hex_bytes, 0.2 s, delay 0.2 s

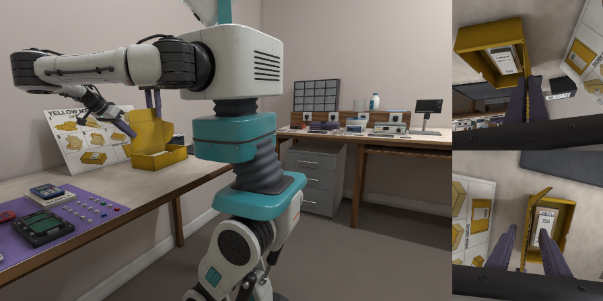R -344 81 1120, 0 100 0, 86 0 -50, 40. L -413 153 996, 36 71 61, -86 0 51, 5. Base. Camera 300, -1 23 97, 100 4 0

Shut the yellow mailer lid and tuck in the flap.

A267E17E18097C47F1AF7800800800800800800FFF800800800
